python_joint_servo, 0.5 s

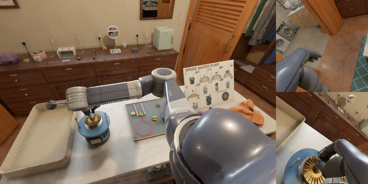R joints 34 84 -90 97 46 -93 94, 538 -149 183, 3 0 -100, 85 -52 3, 0, tips 28 51 118, 23 56 125, 6 57 124, -10 43 56, -22 42 51. L joints 95 86 -59 113 76 -90 33, 381 443 316, 0 0 -100, -94 -35 0, 96, tips 15 12 123, 21 -106 124, 4 -106 125, -13 -107 122, -28 -104 102. Torso joints 643. Base. Head -43 40. Camera 83 -40 660, 57 -53 -63, -68 -73 0
right.servo_j([0.591, 1.465, -1.568, 1.690, 0.806, -1.615, 1.635])
right.gripper.move(0.000)
right.move_thumb(0.028, 0.051, 0.118)
right.move_index(0.023, 0.056, 0.125)
right.move_middle(0.006, 0.057, 0.124)
right.move_ring(-0.010, 0.043, 0.056)
right.move_little(-0.022, 0.042, 0.051)
left.servo_j([1.658, 1.506, -1.028, 1.971, 1.329, -1.573, 0.578])
left.gripper.move(0.096)
left.move_thumb(0.015, 0.012, 0.123)
left.move_index(0.021, -0.106, 0.124)
left.move_middle(0.004, -0.106, 0.125)
left.move_ring(-0.013, -0.107, 0.122)
left.move_little(-0.028, -0.104, 0.102)
torso.move(0.643)
base.move(0.000, 0.000, 0.000)
head.move(-0.745, 0.700)

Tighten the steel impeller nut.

right.servo_j([0.590, 1.464, -1.564, 1.690, 0.826, -1.634, 1.634])
right.gripper.move(0.036)
right.move_thumb(0.017, 0.017, 0.124)
right.move_index(0.023, 0.071, 0.127)
right.move_middle(0.006, 0.071, 0.126)
right.move_ring(-0.010, 0.040, 0.065)
right.move_little(-0.021, 0.039, 0.056)
left.servo_j([1.656, 1.509, -1.027, 1.974, 1.329, -1.575, 0.583])
base.move(0.000, 0.000, 0.001)
